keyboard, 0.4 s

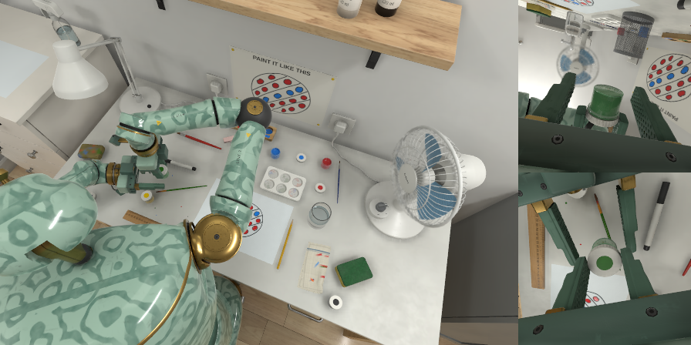R -294 783 414, -1 100 0, -5 0 100, 37. L -299 821 409, 98 18 5, -6 1 100, 64. Base. Camera 1700, 1 89 46, 100 -1 0

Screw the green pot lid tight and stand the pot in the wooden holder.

R> x10 L> d4 r3 w3 x64
